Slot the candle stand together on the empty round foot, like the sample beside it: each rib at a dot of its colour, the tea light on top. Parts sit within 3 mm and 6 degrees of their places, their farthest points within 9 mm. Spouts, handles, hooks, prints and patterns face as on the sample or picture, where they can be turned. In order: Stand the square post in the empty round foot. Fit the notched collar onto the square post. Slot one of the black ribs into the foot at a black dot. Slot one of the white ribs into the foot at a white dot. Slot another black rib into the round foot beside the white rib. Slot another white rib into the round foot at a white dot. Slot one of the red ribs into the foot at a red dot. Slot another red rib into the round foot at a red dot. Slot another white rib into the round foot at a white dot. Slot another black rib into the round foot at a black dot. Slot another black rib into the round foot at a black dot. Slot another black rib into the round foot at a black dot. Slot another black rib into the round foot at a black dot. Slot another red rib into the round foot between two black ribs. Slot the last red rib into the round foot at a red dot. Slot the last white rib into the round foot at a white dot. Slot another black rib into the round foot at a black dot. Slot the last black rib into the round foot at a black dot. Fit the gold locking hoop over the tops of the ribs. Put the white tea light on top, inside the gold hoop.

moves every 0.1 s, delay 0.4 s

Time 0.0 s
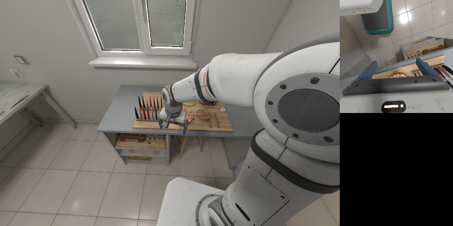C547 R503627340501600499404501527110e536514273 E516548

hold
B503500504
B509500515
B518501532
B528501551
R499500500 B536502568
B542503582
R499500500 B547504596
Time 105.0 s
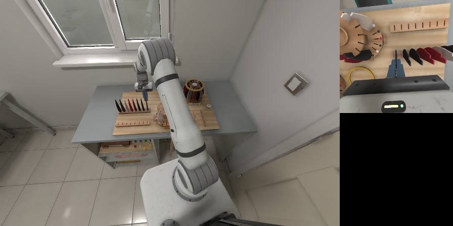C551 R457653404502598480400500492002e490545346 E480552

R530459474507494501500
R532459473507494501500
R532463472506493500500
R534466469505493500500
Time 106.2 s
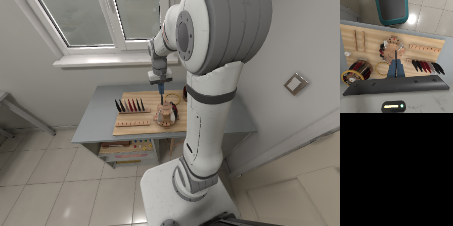C551 R490612375501600497405500468002e516513298 E480552

R496556510
R494554511
R495544510
R496533508
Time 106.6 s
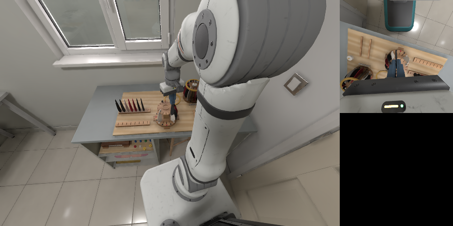C551 R503621364503600494410500456002e519512292 E480552

R498518505
hold
hold
hold
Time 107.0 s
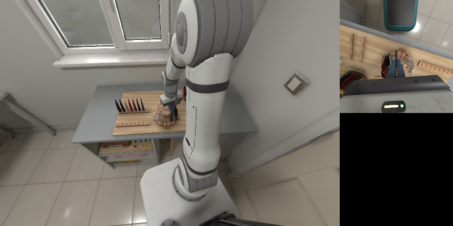C551 R502642367504600493410500456002e515516310 E480552

hold
R499502502
R497505504
R498509504
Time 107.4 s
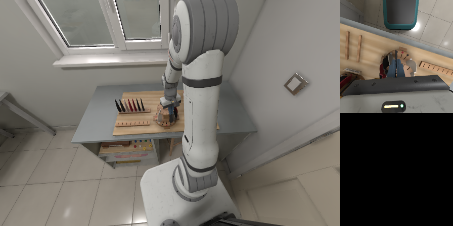C551 R501647369503600493410500456002e514518315 E480552

R499510502
R500506500
hold
hold
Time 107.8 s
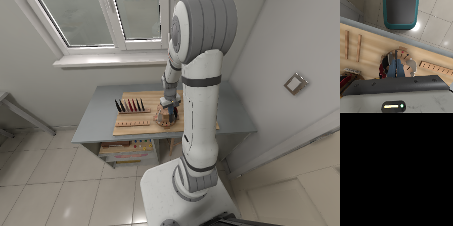C551 R501648370503600493410500456002e513519316 E480552

hold
hold
R501501498502500500500
R501500496504500501500
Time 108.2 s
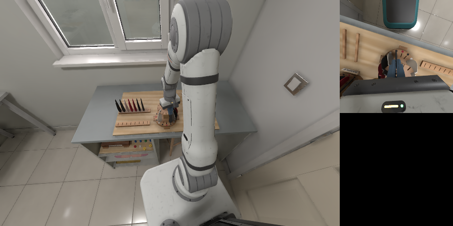C551 R500650370503600494410500456002e513520318 E480552

R501498496
R501495499
R501492499498500499500
R502490498496500499500
R502492497
R502496498498500499500
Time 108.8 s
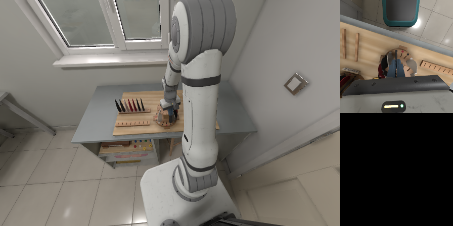C551 R501650369502600498410501456002e513519316 E480552

hold
hold
hold
hold
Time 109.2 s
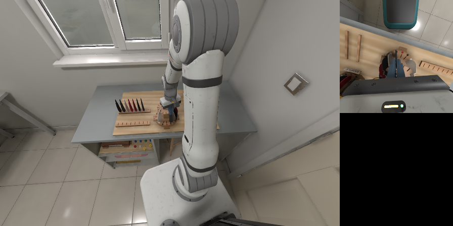C551 R501647369503600494410500456002e514518314 E480552

hold
R498502503
R496505505
R497508504
R499509501
R500506499
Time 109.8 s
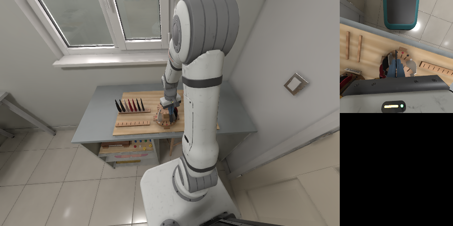C551 R501647368504600493410500456002e514518314 E480552

hold
hold
hold
hold
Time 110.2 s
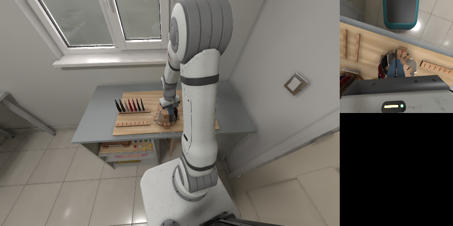C551 R500650370504600494410501456002e513519317 E480552

R501501498501500501500
R502500497503500502500
R502498497503500502500
R501495499
R501492499498500499500
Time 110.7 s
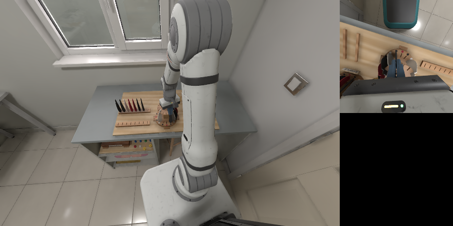C551 R500650370504600494410501456002e512519317 E480552

R501490497496500498500
R501493497496500498500
R500496498
hold
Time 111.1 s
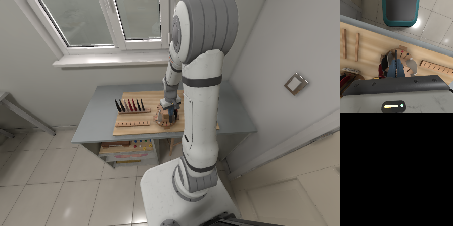C551 R501649369502600497410500456002e514518315 E480552

R500500500
hold
hold
hold
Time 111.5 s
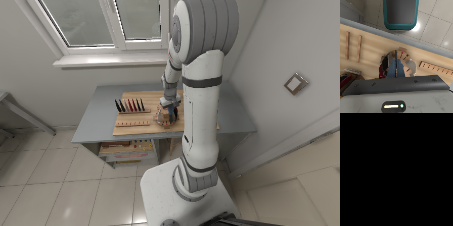C551 R501647368504600493410500456002e513518314 E480552

R499502503
R498505506
R498508505
R499510502
hold
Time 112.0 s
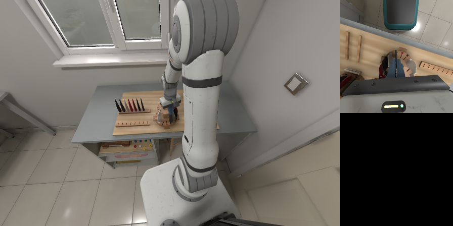C551 R501647368504600493410500456002e513518314 E480552

R500504499
hold
hold
hold
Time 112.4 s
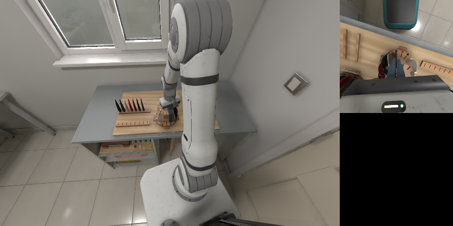C551 R500650370504600494410500456002e513519318 E480552

hold
R501501499500500500500
R501501499501500500500
R500500500500500500500
R499500502498500499500
R498500503497500499500
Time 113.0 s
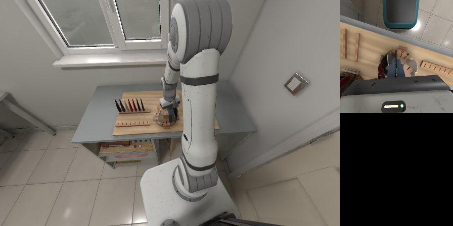C551 R500650370503600494410500456002e513519318 E480552

R498500503497500499500
hold
hold
hold
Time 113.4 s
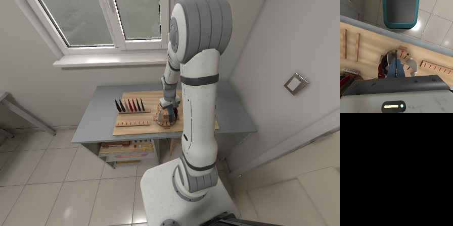C551 R500650370504600493410500456002e512520318 E480552

R501501499501500501500
R502501497503500501500
hold
hold
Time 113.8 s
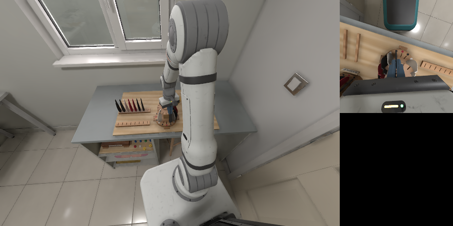C551 R500650371505599491410500456002e512520319 E480552

hold
hold
hold
hold
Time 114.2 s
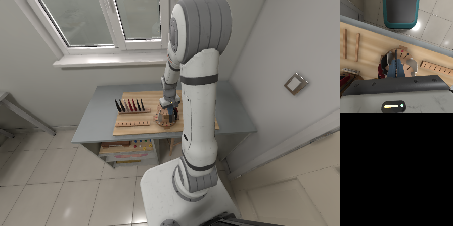C551 R500650370504600494410500456002e513520318 E480552

hold
R501500499501500501500
R501500498502500501500
R500500500500500500500
R499500502498500499500
R499500503497500499500
R499500503498500499500
hold
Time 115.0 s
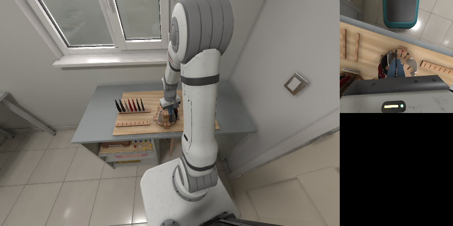C551 R501650370503600495410500456002e513519317 E480552

hold
hold
hold
hold
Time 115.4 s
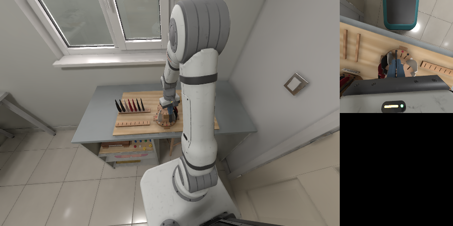C551 R500650371504600491410500456002e512520319 E480552

hold
R501501498502500501500
R502501496504500502500
hold
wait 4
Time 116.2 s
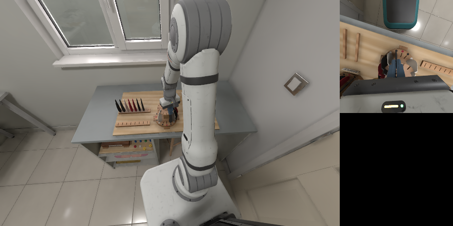C551 R501650370503600494410500456002e513519317 E480552

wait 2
R501500499501500500500
R501500498502500501500
R500500500500500500500
R499500502498500499500
R499500503497500499500
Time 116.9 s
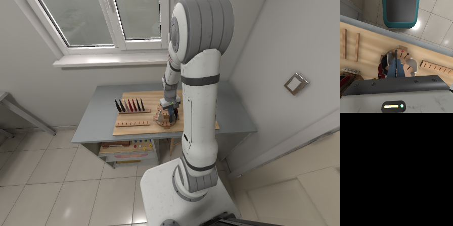C551 R501650370503600495410500456002e513519317 E480552

R498500503498500499500
hold
hold
hold
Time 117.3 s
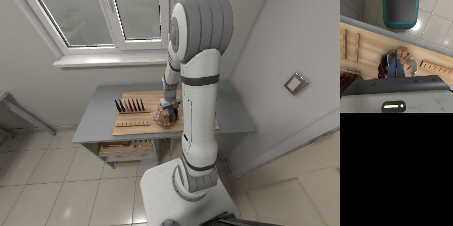C551 R501650370503600494410500456002e513519317 E480552

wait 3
R501501499502500501500
R502501497503500502500
R502500497
hold
hold
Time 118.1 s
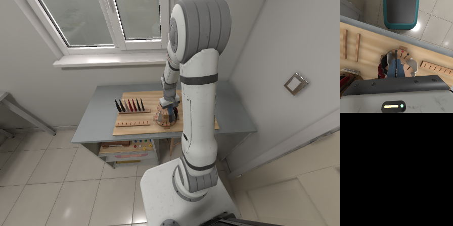C551 R500650371504600493410500456002e512520318 E480552

hold
hold
hold
hold
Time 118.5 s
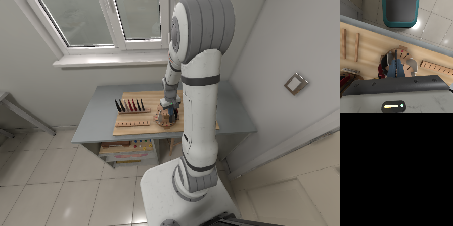C551 R501650370502600495410500456002e513519316 E480552

R501500499501500500500
hold
R500500500500500500500
R499500502498500499500
R499500502497500499500
R499500503498500499500
hold
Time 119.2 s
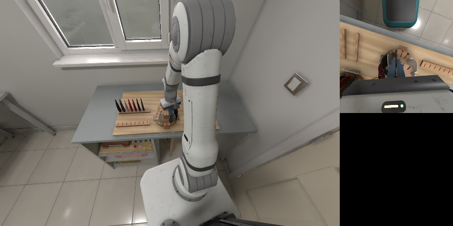C551 R501650370502600496410500456002e513519316 E480552

hold
hold
hold
hold
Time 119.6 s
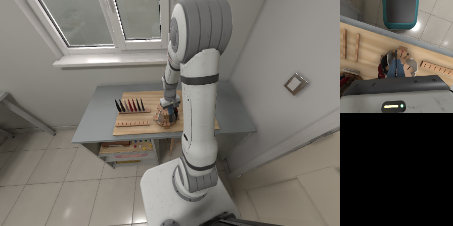C551 R501650370503600493410500456002e513520318 E480552

hold
R501501499502500501500
R502501497503500501500
R502500497502500501500
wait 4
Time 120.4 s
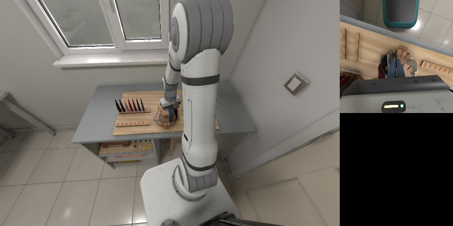C551 R501650370502600495410500456002e513519317 E480552

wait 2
R501500499501500500500
hold
R500500500500500500500
R499500502498500499500
R499500503498500499500
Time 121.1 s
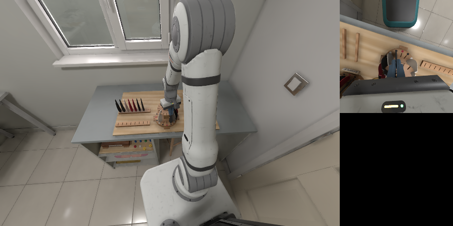C551 R501650370502600496410500456002e513519316 E480552

R499500503498500499500
hold
hold
hold
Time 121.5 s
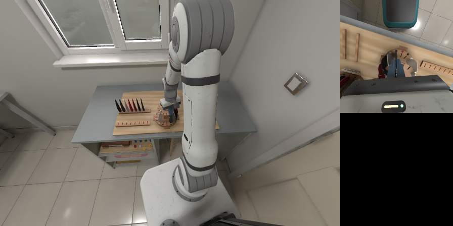C551 R501650370502600495410500456002e513519317 E480552

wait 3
R501501499502500501500
R502501497503500502500
hold
R501500499501500500500
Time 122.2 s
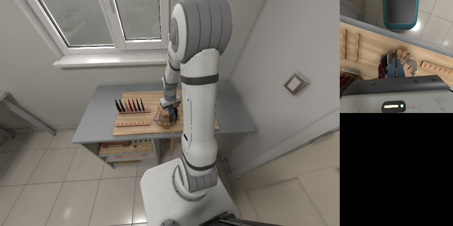C551 R501650370503600493410500456002e513520318 E480552

hold
hold
hold
hold
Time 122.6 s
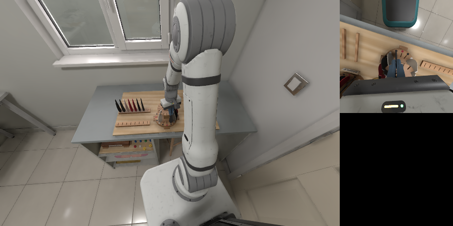C551 R501650370501600496410499456002e513519317 E480552

hold
R498501504496499498500
R496503508492499495500
R494508511490498494500
R494512510490498495500
R496510506494499497500
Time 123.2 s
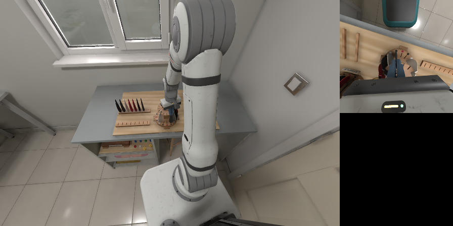C551 R501650370502600496410500455002e513519316 E480552

R499507502
R500506500499500500500
hold
R500503500
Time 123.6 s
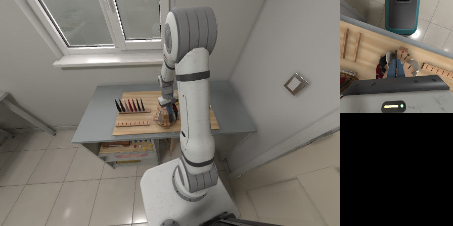C551 R499653374509598482412500453002e510524326 E480552

R500501500
R500500500
hold
hold
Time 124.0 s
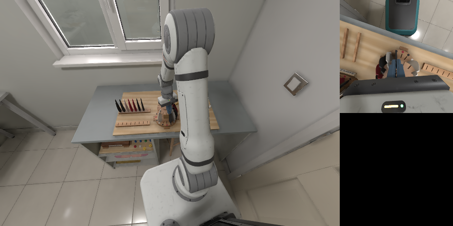C551 R499653374510598482412500453002e509525327 E480552

R500500500499500500510
R500500500499500500507
hold
hold
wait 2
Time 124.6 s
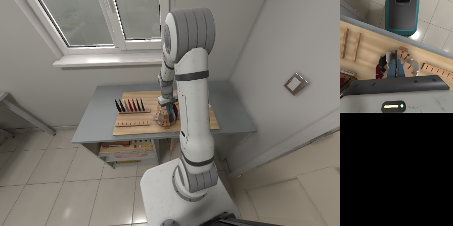C551 R499652374509598482412500453002e509525327 E480552

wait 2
R500487501
R497474502
R484472509501504500500
R468480517501507500500
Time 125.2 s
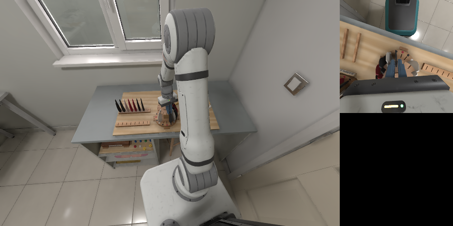C551 R499652374510598481412500453008e509525327 E480552

R455491525500510500500
R450497528500512500512
R449500529500512500500
R448500529500512501500
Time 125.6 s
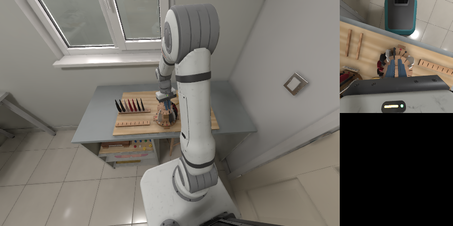C551 R495643377509598482410500456008e509522323 E480552

R448501529500512501500
R449501529501512501500
R453502527501511500500
R459503523500510500500
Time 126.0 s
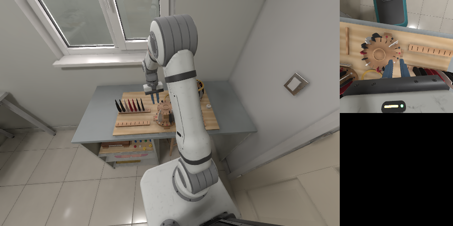C551 R474642388507598480404501471020e501528330 E480552

R474511515500507501500
R488518507
R497514501
R499506500
